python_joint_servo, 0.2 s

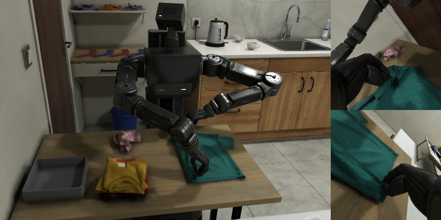R joints 86 13 -98 60 109 -59 -43, 588 7 800, -2 -17 -98, 10 98 -18, 0, tips 14 40 101, 17 50 105, 4 48 104, -10 44 102, -23 45 92. L joints 71 63 -95 139 89 -24 -24, 310 37 839, 1 -39 -92, -4 92 -39, 0, tips 13 -40 101, 16 -49 105, 4 -48 105, -10 -43 102, -24 -44 92. Torso joints 610. Base. Camera 1481 -286 1489, -89 16 -42, 17 99 2
right.servo_j([1.494, 0.226, -1.709, 1.048, 1.899, -1.031, -0.753])
right.gripper.move(0.000)
right.move_thumb(0.014, 0.040, 0.101)
right.move_index(0.017, 0.050, 0.105)
right.move_middle(0.004, 0.048, 0.104)
right.move_ring(-0.010, 0.044, 0.102)
right.move_little(-0.023, 0.045, 0.092)
left.servo_j([1.245, 1.093, -1.659, 2.420, 1.552, -0.422, -0.425])
left.gripper.move(0.000)
left.move_thumb(0.013, -0.040, 0.101)
left.move_index(0.016, -0.049, 0.105)
left.move_middle(0.004, -0.048, 0.105)
left.move_ring(-0.010, -0.043, 0.102)
left.move_little(-0.024, -0.044, 0.092)
torso.move(0.610)
base.move(0.000, 0.000, 0.000)

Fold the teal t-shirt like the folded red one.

right.servo_j([1.496, 0.174, -1.732, 1.003, 1.879, -1.049, -0.723])
right.move_thumb(0.017, 0.059, 0.090)
right.move_index(0.017, 0.032, 0.097)
right.move_middle(0.004, 0.042, 0.101)
left.servo_j([1.126, 1.185, -1.635, 2.380, 1.839, -0.374, -0.837])
left.move_thumb(0.016, -0.061, 0.089)
left.move_index(0.017, -0.032, 0.097)
left.move_middle(0.004, -0.041, 0.101)
left.move_ring(-0.010, -0.044, 0.102)
